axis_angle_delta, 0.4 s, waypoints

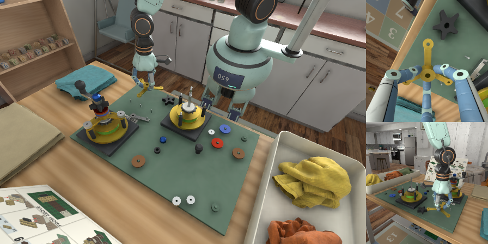R 332 -277 72, 1 -1 -100, 100 7 1, 26, tips 0 -20 146, 20 12 147, -18 10 146. Base. Camera 821 136 553, -60 -27 -75, -49 87 8

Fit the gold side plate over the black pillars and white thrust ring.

position: 1.2 6.4 6.5; rotation: 0.26 0.29 -0.92 1.0; gripper: 1.1; thumb: 0.0 1.5 -0.7; index: -1.9 -1.2 -1.0; middle: 1.8 -1.0 -1.0
base: 0.0 0.0 0.0
